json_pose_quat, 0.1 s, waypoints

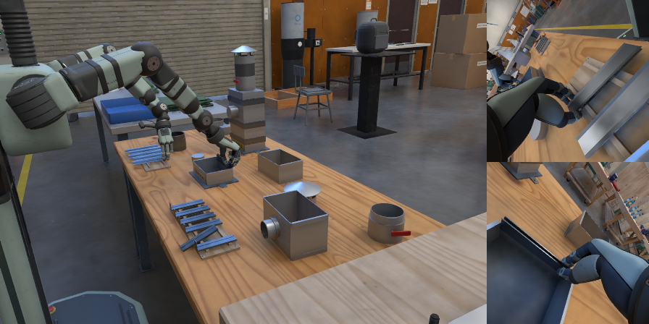R 622 -53 54, -4 5 -100, 99 -13 -5, 0, tips 12 31 104, 19 43 106, 5 45 105, -9 36 46. L 462 245 26, 0 0 -100, 10 100 0, 20, tips 13 -22 104, 21 -54 105, 5 -54 105, -9 -34 52. Base. Camera 134 -1212 521, 40 85 -34, 90 -44 -4
{"right": {"position": [0.622, -0.053, 0.054], "rotation": [0.033, -0.753, -0.658, -0.002], "gripper": 0.000, "thumb": [0.012, 0.031, 0.104], "index": [0.019, 0.043, 0.106], "middle": [0.005, 0.045, 0.105], "ring": [-0.009, 0.036, 0.046]}, "left": {"position": [0.462, 0.245, 0.026], "rotation": [0.001, -0.048, -0.999, -0.001], "gripper": 0.020, "thumb": [0.013, -0.022, 0.104], "index": [0.021, -0.054, 0.105], "middle": [0.005, -0.054, 0.105], "ring": [-0.009, -0.034, 0.052]}, "base": [0.000, 0.000, 0.000]}

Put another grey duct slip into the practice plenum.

{"right": {"position": [0.622, -0.052, 0.052], "rotation": [0.032, -0.753, -0.658, -0.001], "thumb": [0.016, 0.047, 0.098], "index": [0.018, 0.038, 0.103], "middle": [0.005, 0.041, 0.103], "ring": [-0.009, 0.035, 0.047]}, "left": {"position": [0.463, 0.245, 0.026], "gripper": 0.006, "thumb": [0.014, -0.041, 0.098], "index": [0.019, -0.043, 0.102], "middle": [0.005, -0.045, 0.101], "ring": [-0.009, -0.034, 0.049]}}
